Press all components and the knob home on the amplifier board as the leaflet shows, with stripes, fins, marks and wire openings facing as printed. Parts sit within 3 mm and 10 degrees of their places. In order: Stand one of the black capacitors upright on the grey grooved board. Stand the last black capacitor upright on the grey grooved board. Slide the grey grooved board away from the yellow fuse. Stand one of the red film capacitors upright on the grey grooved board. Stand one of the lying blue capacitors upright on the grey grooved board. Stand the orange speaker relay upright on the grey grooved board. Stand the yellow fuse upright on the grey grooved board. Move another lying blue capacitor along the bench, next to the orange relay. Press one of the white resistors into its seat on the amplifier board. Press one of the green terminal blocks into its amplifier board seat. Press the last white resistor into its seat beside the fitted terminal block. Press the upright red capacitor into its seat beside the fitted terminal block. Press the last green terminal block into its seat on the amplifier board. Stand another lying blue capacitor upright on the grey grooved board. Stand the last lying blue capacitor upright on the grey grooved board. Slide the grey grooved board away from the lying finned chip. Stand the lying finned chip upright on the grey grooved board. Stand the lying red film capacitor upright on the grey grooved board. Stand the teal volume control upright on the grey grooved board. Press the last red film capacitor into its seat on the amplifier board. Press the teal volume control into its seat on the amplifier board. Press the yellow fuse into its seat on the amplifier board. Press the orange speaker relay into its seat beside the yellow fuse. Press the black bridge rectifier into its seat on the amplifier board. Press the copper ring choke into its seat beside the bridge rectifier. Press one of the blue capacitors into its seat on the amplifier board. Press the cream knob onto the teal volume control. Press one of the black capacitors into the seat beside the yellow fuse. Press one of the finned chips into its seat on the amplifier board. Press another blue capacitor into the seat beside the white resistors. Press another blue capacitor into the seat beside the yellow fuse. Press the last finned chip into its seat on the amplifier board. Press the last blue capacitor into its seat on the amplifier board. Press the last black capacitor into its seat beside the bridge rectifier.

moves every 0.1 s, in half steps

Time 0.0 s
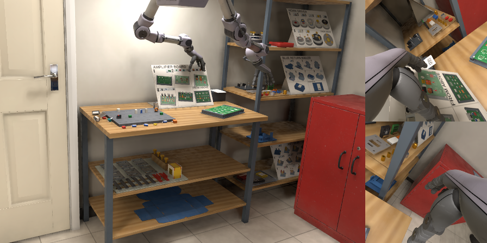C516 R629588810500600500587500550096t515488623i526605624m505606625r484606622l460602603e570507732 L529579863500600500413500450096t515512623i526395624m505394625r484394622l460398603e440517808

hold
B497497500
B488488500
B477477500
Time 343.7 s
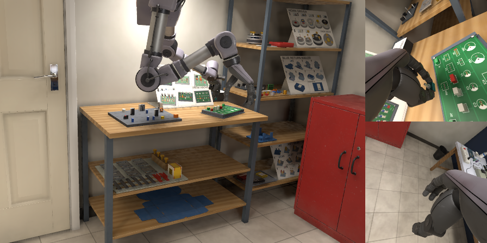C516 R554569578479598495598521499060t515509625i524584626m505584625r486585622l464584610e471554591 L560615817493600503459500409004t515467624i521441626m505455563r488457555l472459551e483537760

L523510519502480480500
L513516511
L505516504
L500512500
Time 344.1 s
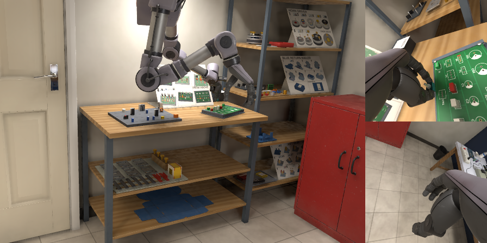C516 R554569578479598495598521499060t515509625i524584626m505584625r486585622l464584610e471554591 L563618819499600504465503406004t515467624i521441626m505455563r488457555l472459551e488539757

L499504498
hold
hold
hold
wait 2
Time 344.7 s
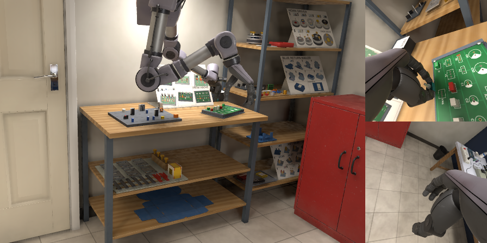C516 R554569578479598495598521499060t515509625i524584626m505584625r486585622l464584610e471554591 L563618819499600504465504406004t514467624i521441626m505455563r488457555l472459551e488539757

L498500501
hold
hold
hold
L500510500497508499500
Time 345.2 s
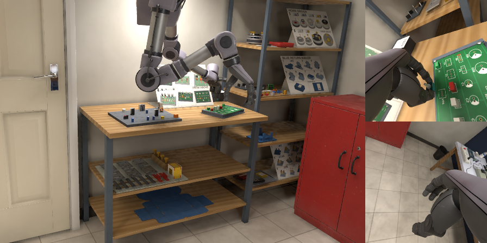C516 R554569578479598495598521499060t515509625i524584626m505584625r486585622l464584610e471554591 L562618819499600504465503406004t514467624i521441626m505455563r488457555l472459551e487539757

L501520502497514499500
L501528502497512499500
L502532499
L499530498
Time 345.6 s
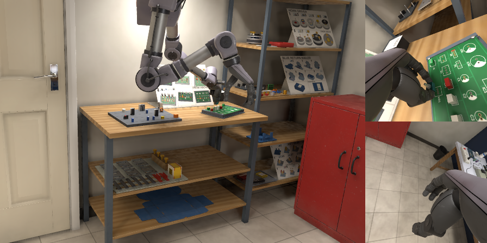C516 R554569578479598495598521499060t515509625i524584626m505584625r486585622l464584610e471554591 L563624819500600502458502409004t514467624i521441626m505455563r488457555l472459551e490540756

L500526500
L500518500
L500512500
L500506500
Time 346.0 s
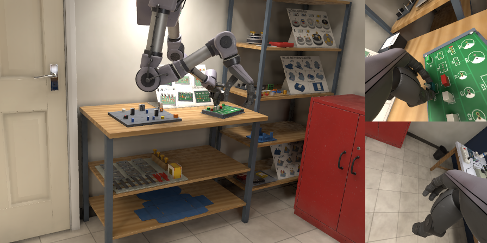C516 R554569578479598495598521499060t515509625i524584626m505584625r486585622l464584610e471554591 L563628819500600502458502409004t514467624i521441626m505455563r488457555l472459551e494541753

L498504501
L497504499
L497506499
L499508498
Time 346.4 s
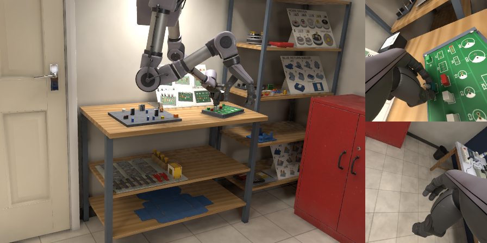C516 R554569578479598495598521499060t515509625i524584626m505584625r486585622l464584610e471554591 L563628819500600502458502409004t514467624i521441626m505455563r488457555l472459551e494542753

L498510497
L495510496
L495510496
L495510496
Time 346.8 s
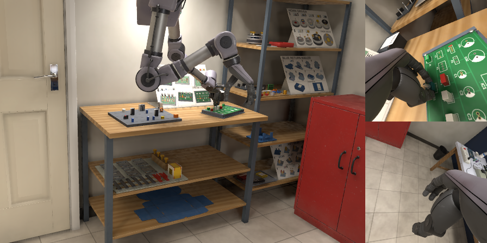C516 R554569578479598495598521499060t515509625i524584626m505584625r486585622l464584610e471554591 L563629819500600502458502409004t514467624i521441626m505455563r488457555l472459551e494542753

hold
hold
L495512496t506476491i498524489
L494514494t506475490
